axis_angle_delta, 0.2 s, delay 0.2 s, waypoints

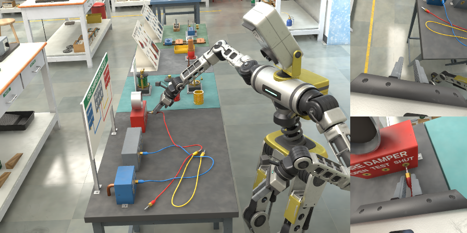R 347 -685 48, 58 -32 -75, -49 -87 0, 14. L 408 313 166, 49 -41 -77, -65 -76 -1, 28. Base. Camera 1141 1267 1088, -38 -81 -46, -89 45 -6

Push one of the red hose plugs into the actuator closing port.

right position: 2.6 -1.2 0.0; rotation: -0.47 -0.88 0.08 1.2; gripper: 0.0
left position: 0.0 0.0 0.0
base: 0.0 0.0 0.0
